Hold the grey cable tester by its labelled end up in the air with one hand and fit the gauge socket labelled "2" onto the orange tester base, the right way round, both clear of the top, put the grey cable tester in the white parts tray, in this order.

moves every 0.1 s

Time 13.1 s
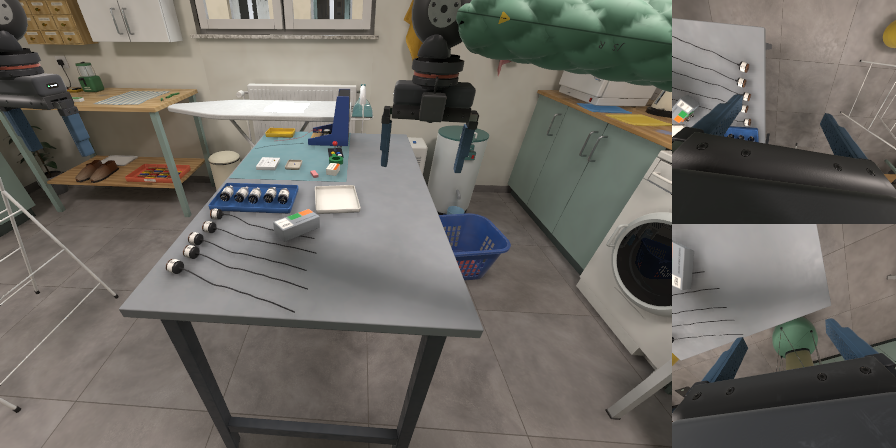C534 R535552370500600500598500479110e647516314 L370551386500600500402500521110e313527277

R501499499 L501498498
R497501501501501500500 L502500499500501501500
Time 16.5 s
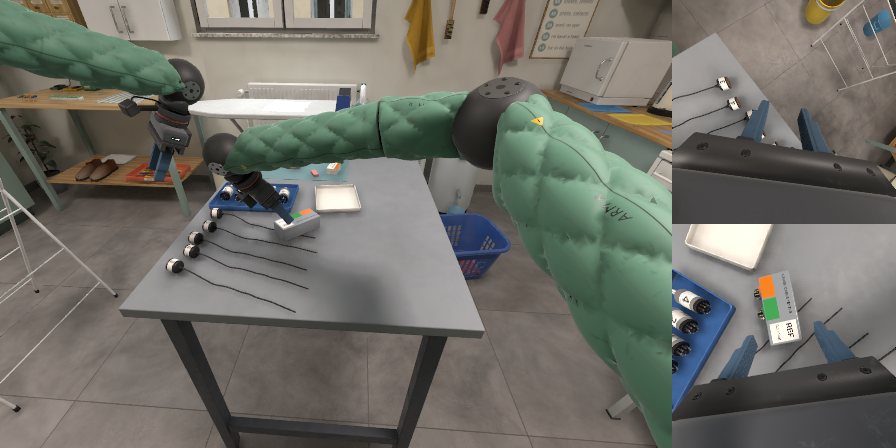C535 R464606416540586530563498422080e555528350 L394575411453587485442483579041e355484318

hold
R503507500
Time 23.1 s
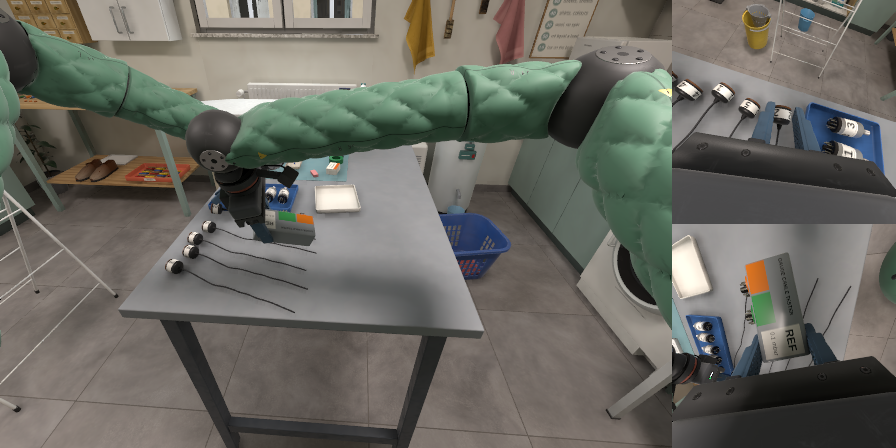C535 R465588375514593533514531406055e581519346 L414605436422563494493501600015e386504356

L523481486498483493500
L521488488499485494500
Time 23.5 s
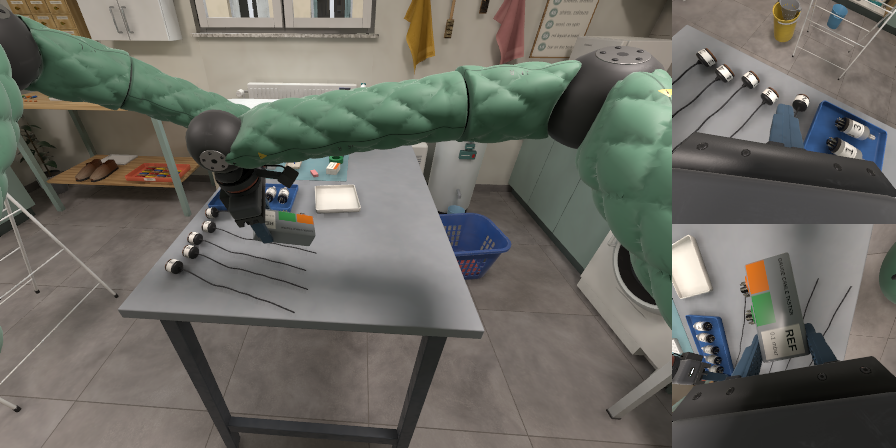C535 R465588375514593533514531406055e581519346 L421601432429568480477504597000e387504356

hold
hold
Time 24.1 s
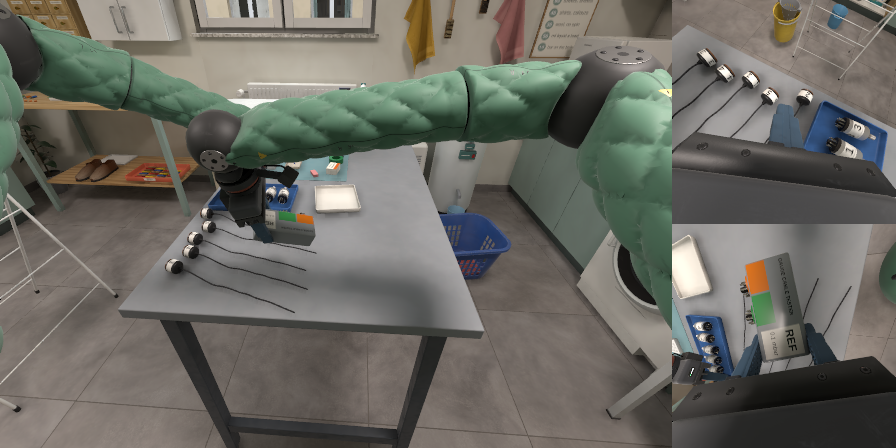C535 R465588375514593533514531406055e581519346 L421601432429568480477504597000e387504356

hold
L495501501501504501540
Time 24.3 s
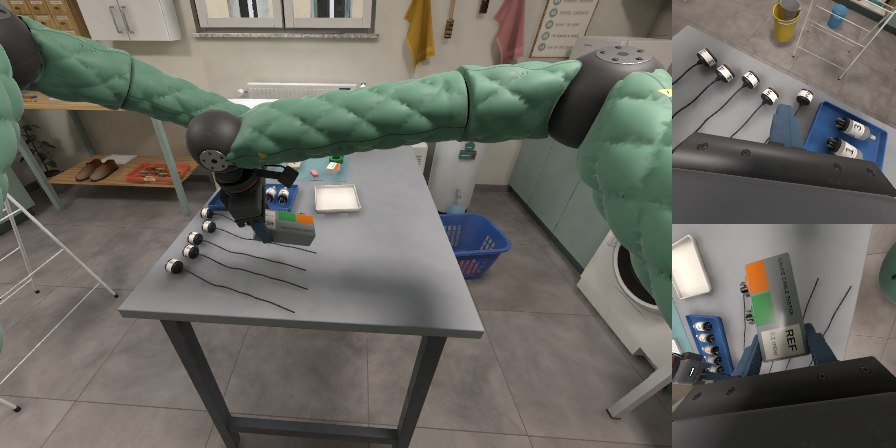C535 R465588375514593533514531406055e581519346 L421601432429568481478504597000e387504356

L490505504501508503540
L485508507501511505540
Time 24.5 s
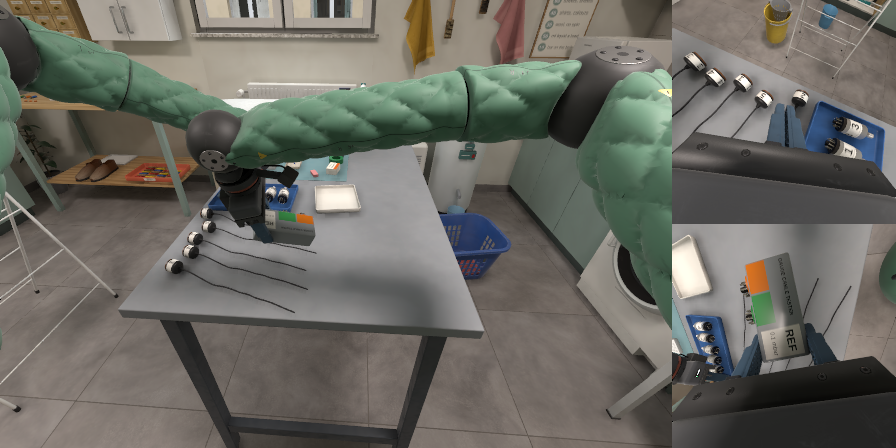C535 R465588375514593533514531406055e581519346 L418603434426566487485503599013e387504356

L481511510501515506539
L479515510502516506500
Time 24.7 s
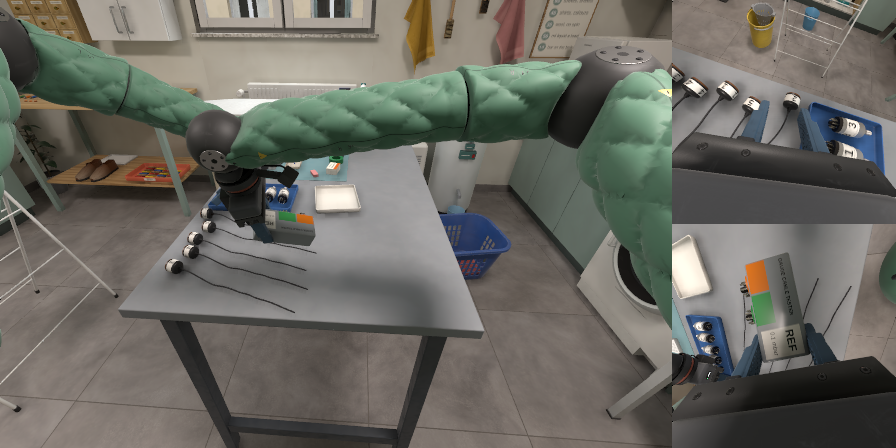C535 R465588375514593533514531406055e581519346 L413607436422562497497501600041e386504355

L477519510502515505500
L480521506501509503500
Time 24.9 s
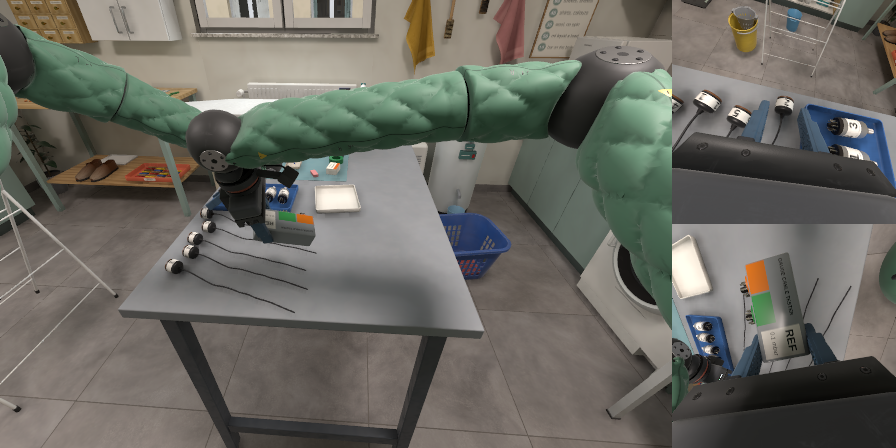C535 R465588375514593533514531406055e581519346 L408612439420560505507500600041e385505355

L485522503501504502500
L489519501
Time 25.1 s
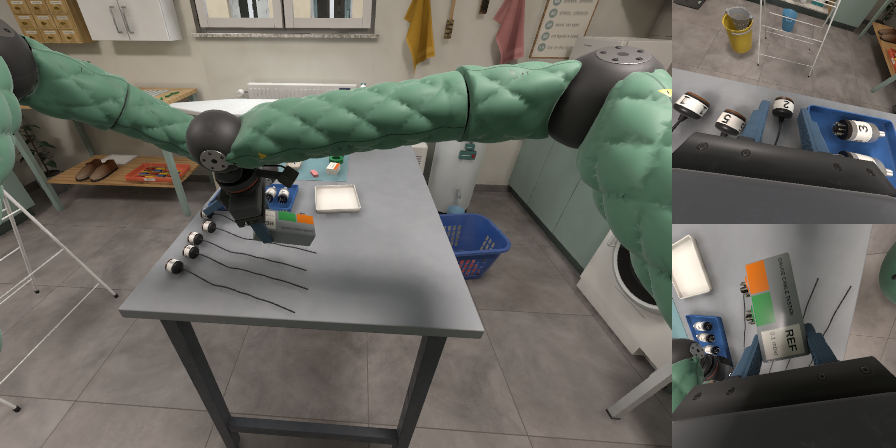C535 R465588375514593533514531406055e581519346 L405617439419559507509500600041e384507356

L493514500
L495509499
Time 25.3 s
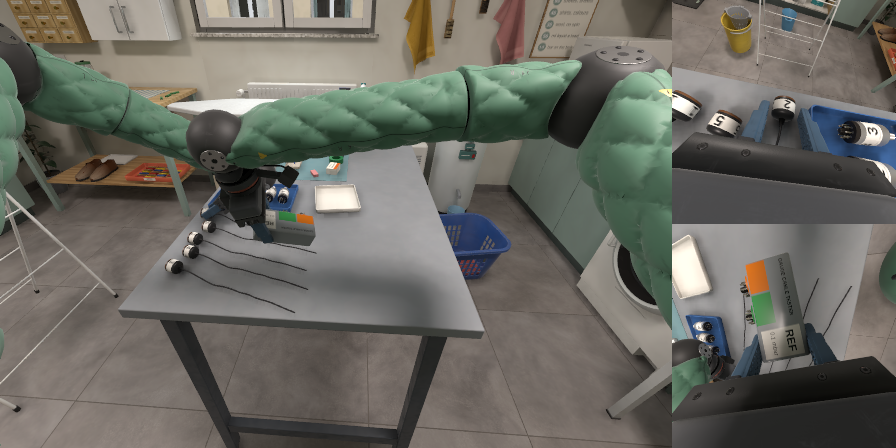C535 R465588375514593533514531406055e581519346 L403620439419558507509500600041e384509356

L497506498
hold
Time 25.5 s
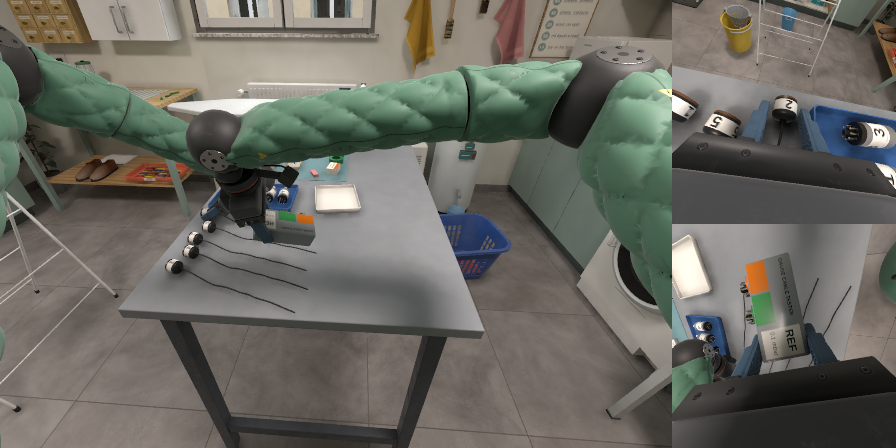C535 R465588375514593533514531406055e581519346 L403622439419559507509500600041e384510357

L500499499
L500498499500500500460
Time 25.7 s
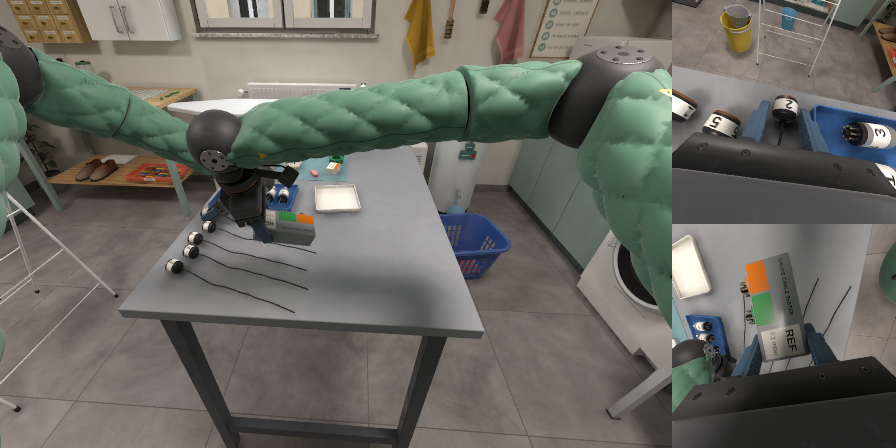C535 R465588375514593533514531406055e581519346 L402622439419559507509500600041e384510357

hold
hold
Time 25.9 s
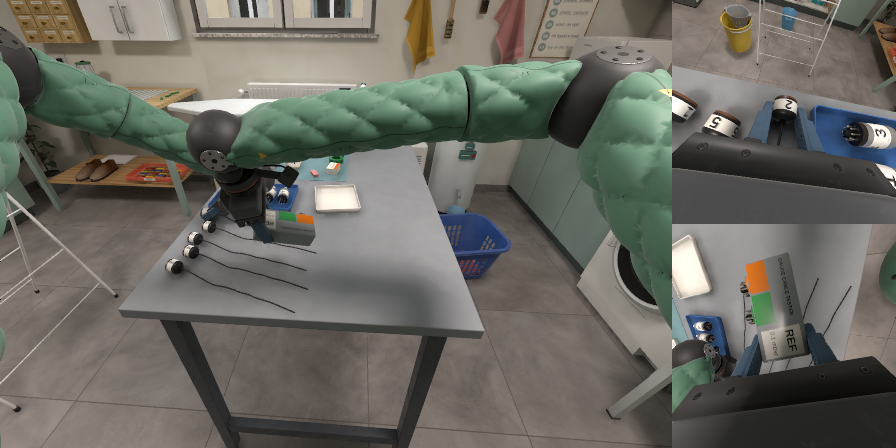C535 R465588375514593533514531406055e581519346 L402622439419559507509500600031e384510357

hold
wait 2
L510497497
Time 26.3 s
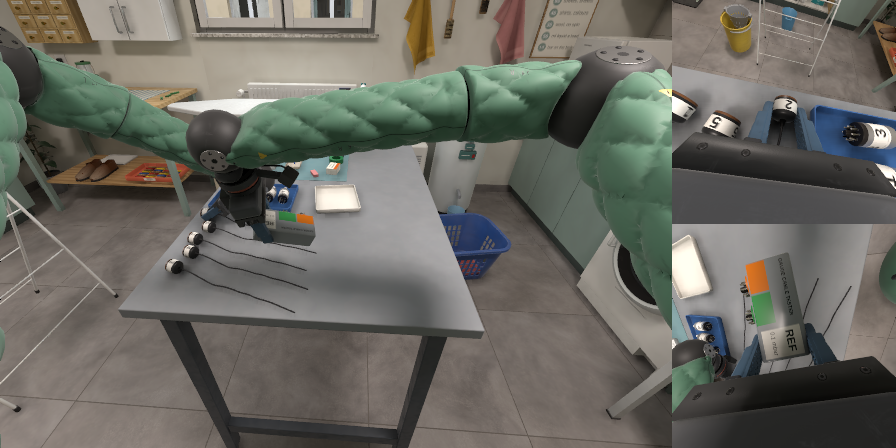C535 R465588375514593533514531406055e581519346 L403622439419559507509500600031e384510357

L520496494500499500500e512509509
L528493491500494498500e515509511
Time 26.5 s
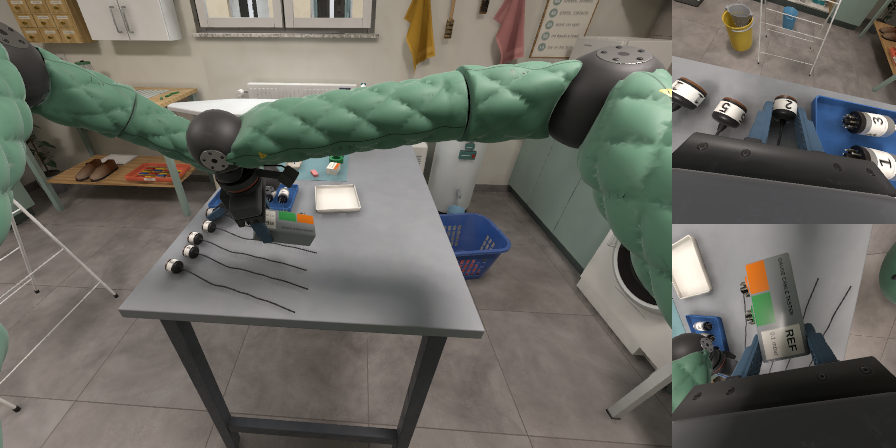C535 R465588375514593533514531406055e582519346 L408621438420559506507500600031e385510358

L530490488500489497500
L531487486501485496500
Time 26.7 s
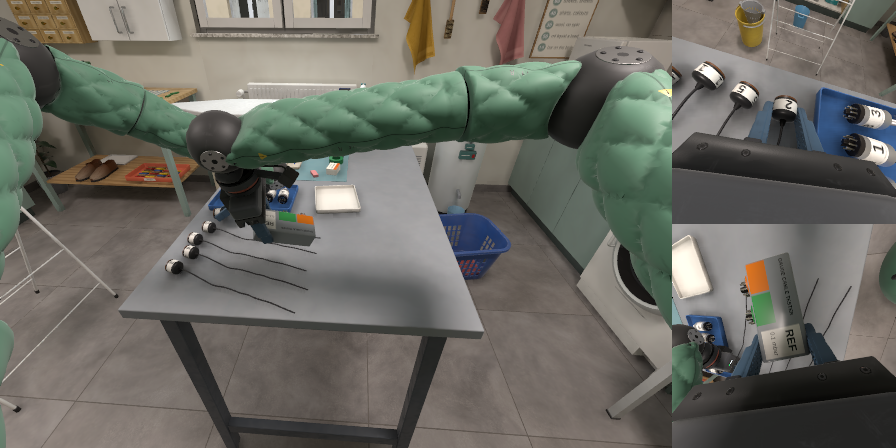C535 R465588375514593533514531406055e581519346 L415619435421561498497500600031e388511359

L528486486500483495500
L525485486500482495500
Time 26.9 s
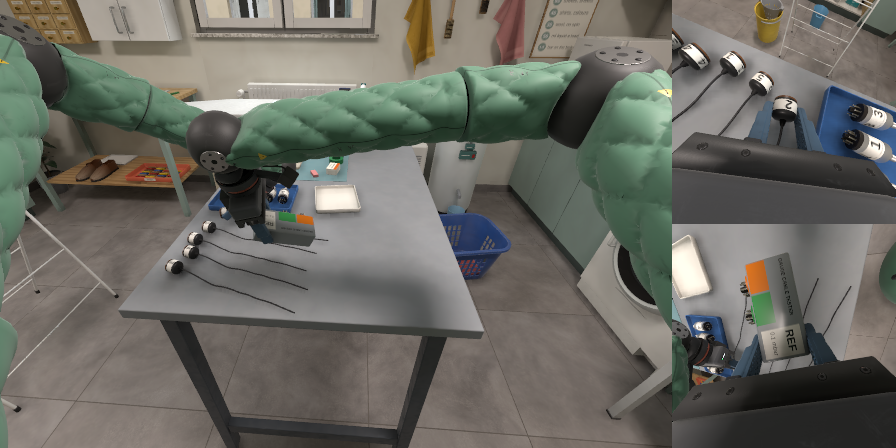C535 R465588375514593533514531406055e581519346 L421616433424564488484500599031e390510360

L523485487500482495500
L522485487500482495500
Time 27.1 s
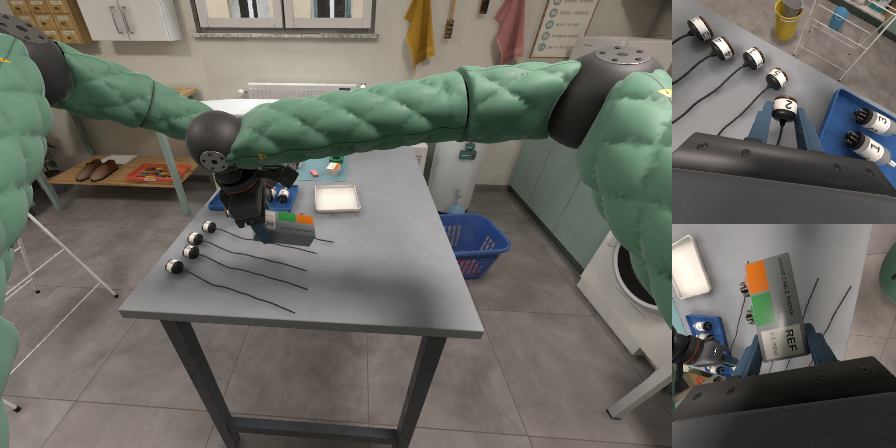C535 R465588375514593533514531406055e581519346 L426613430429567478471500596031e391510360

L523484488501482495500
L522485488500482495500
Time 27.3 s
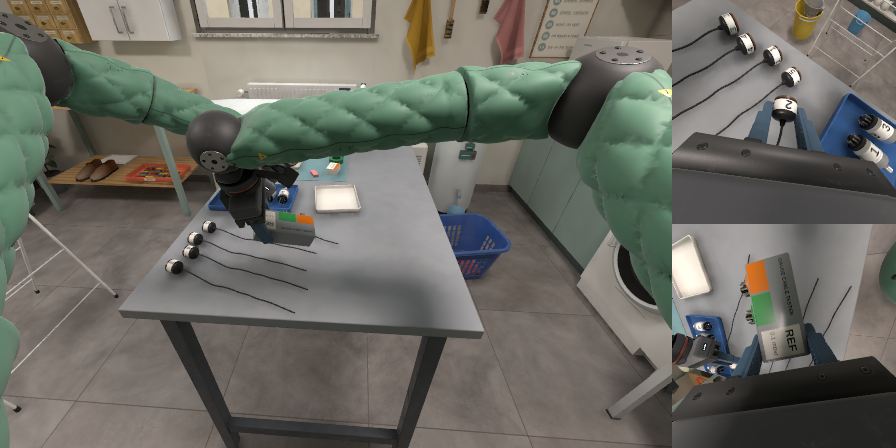C535 R465588375514593533514531406055e581519346 L429611428434569472461501592031e392510360

L524485488500482495500
L523485488500482495500
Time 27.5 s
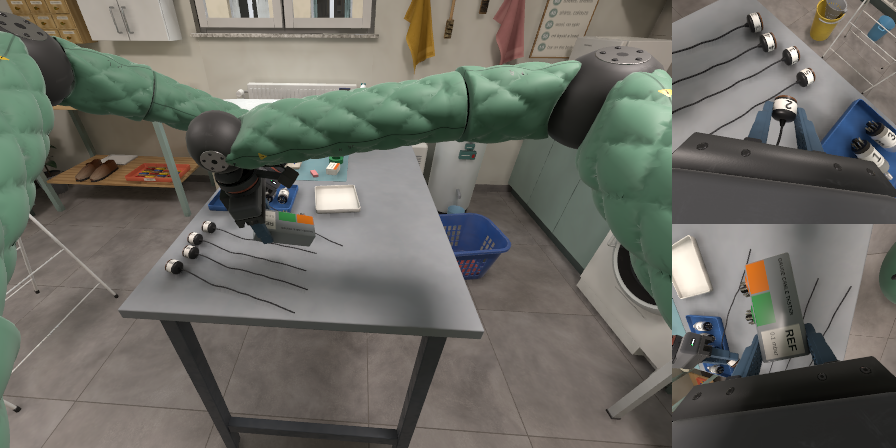C535 R465588375514593533514531406055e581519346 L436608425443572461446503584031e392510360

L524484488500482495500e503509504
L523484488500482495500
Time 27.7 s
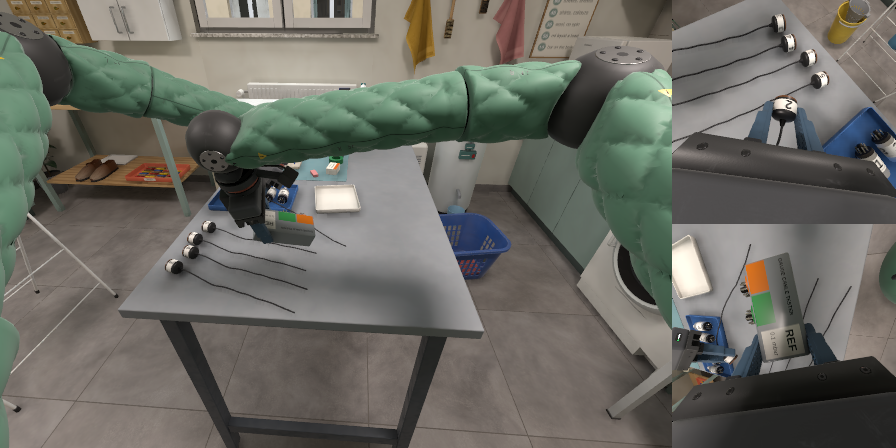C535 R465588375514593533514531406055e581519346 L439605423449574456438504578031e391510360

L524485488501481495500
L524485489501482495500
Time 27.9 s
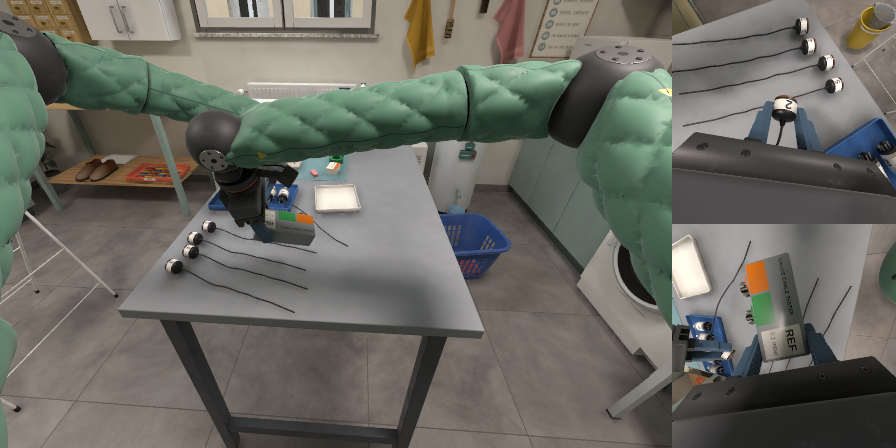C535 R465588375514593533514531406055e581519346 L446601420461576448425507566031e390510360

L524484489500482495500
L524484489500482495500
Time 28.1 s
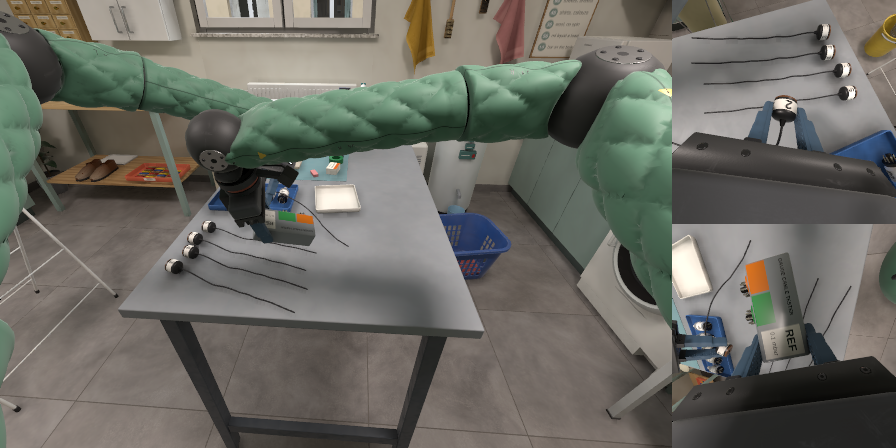C535 R465588375514593533514531406055e581519346 L451598418472578444417510555031e389509359

L525484490500482495500
L525484490500482495500
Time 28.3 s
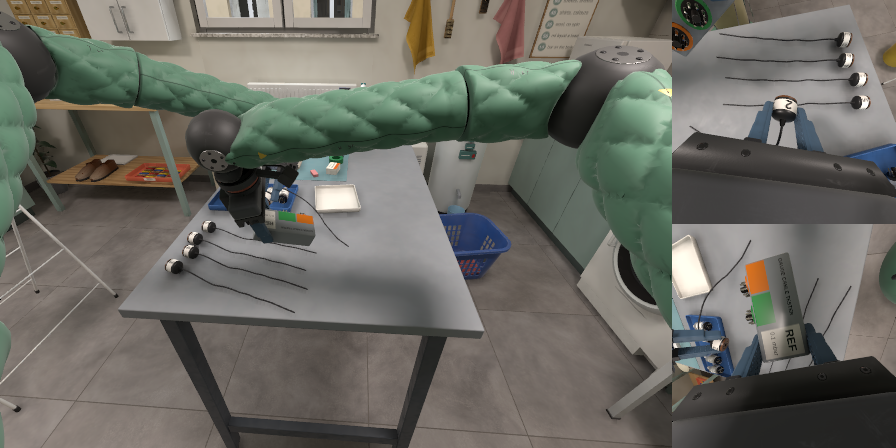C535 R465588375514593533514531406055e581519346 L455596417479578441412512547031e388508358

L524484490500482495500
L524484490501482495500
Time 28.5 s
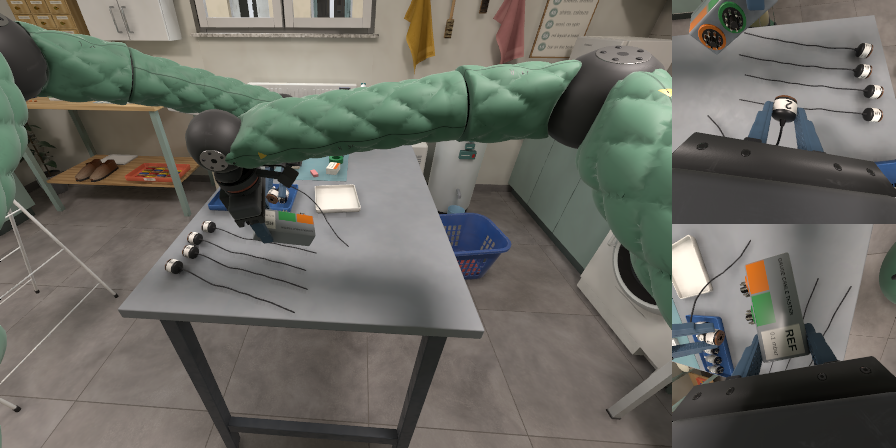C535 R465588375514593533514531406055e581519346 L462592415493579439406516531031e386508357

L525484490501482495500
L526485489501482494500e491506498
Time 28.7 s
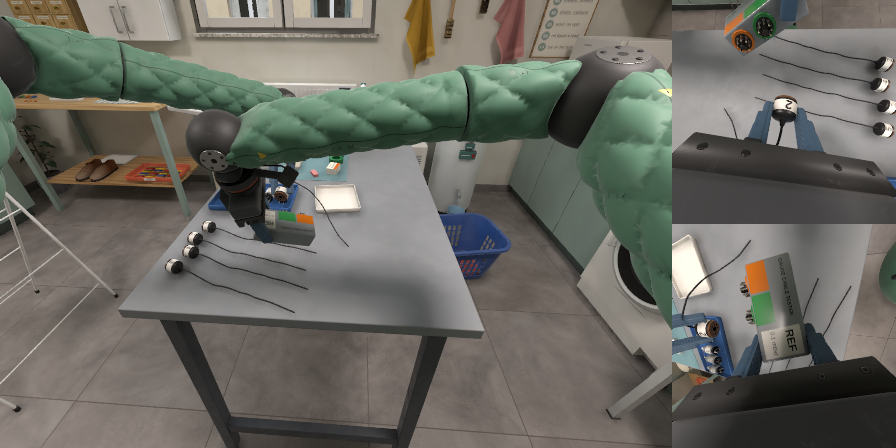C535 R465588375514593533514531406055e581519346 L468589412505580440404519518031e384506355

L525486487500482494500
L524489481500483495500
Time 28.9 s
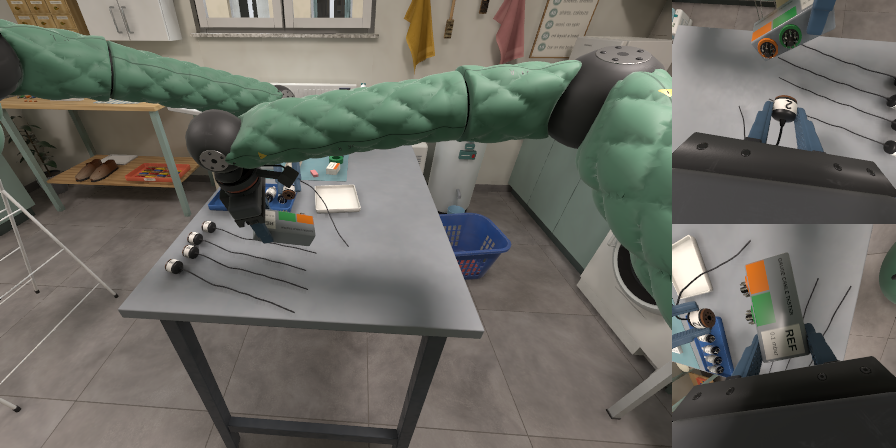C535 R465588375514593533514531406055e581519346 L473586409516579441403523505031e381507353

L523491475501485496500
L516497475501490497500
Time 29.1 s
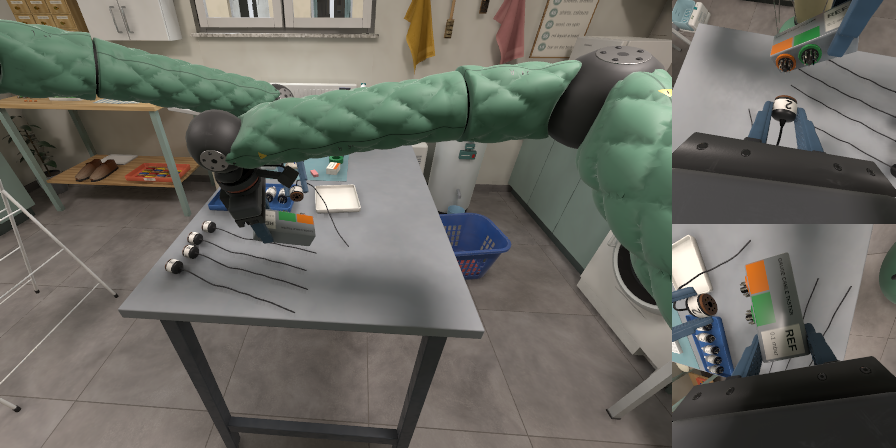C535 R465588375514593533514531406055e581519346 L477585404524579444404526495031e377505351

L509502478
L504503484
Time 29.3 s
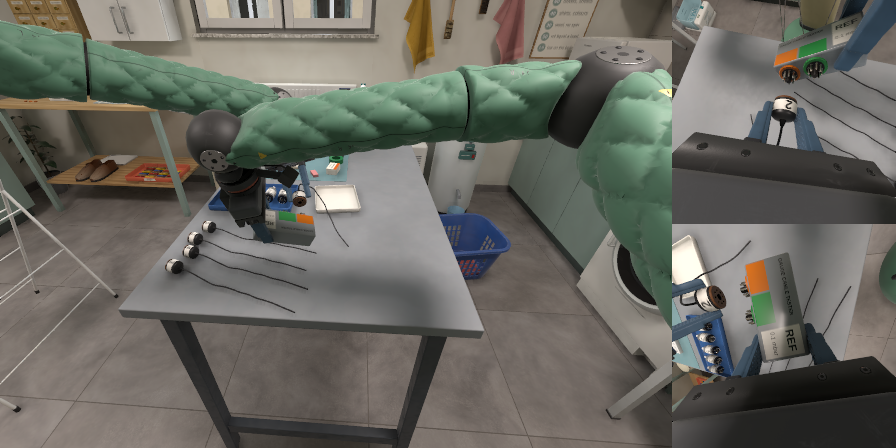C535 R465588375514593533514531406055e581519346 L479586400526579444404527494031e374505349

L503502489
R501498499 L502501494500500500500
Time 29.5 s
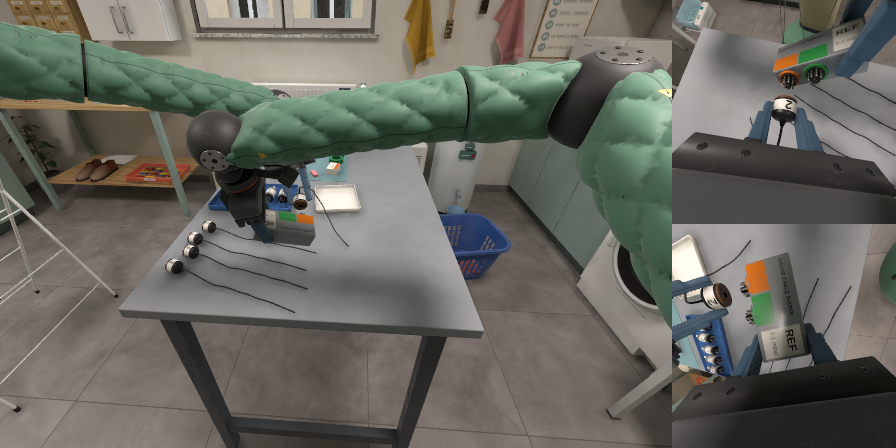C535 R465588375514593533514531406055e581519346 L479587399526579444404527494031e374505349

hold
L500498498
hold
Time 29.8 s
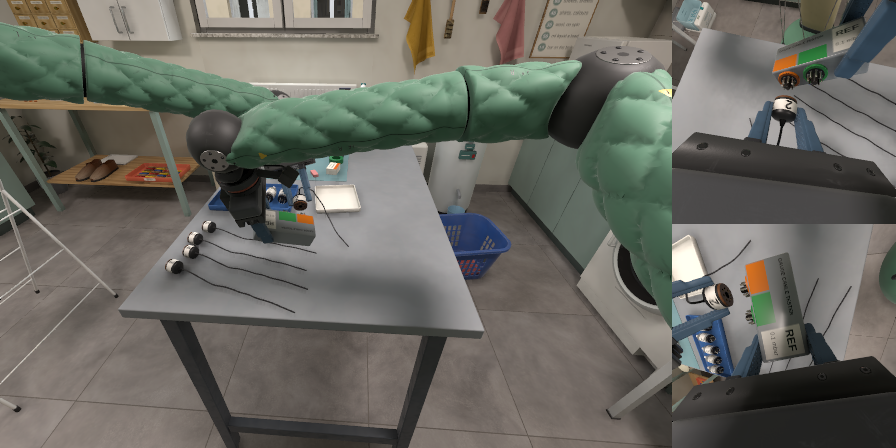C535 R465588375514593533514531406055e581519346 L479587398526579444404527494031e373505349

hold
hold
L501499496
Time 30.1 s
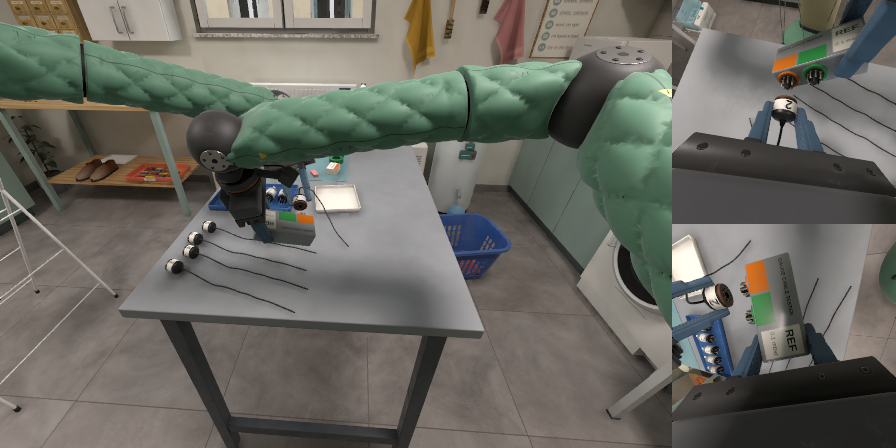C535 R465588375514593533514531406055e581519346 L479587398526579444404527494031e373505349

L501500494500499500500
L501500493
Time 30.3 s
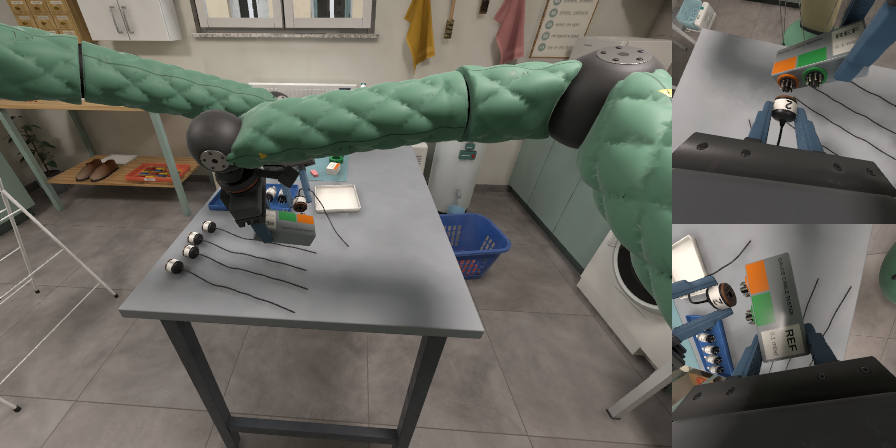C535 R465588375514593533514531406055e581519346 L479587397526579444404527493031e373505348

L501500493
L502500493
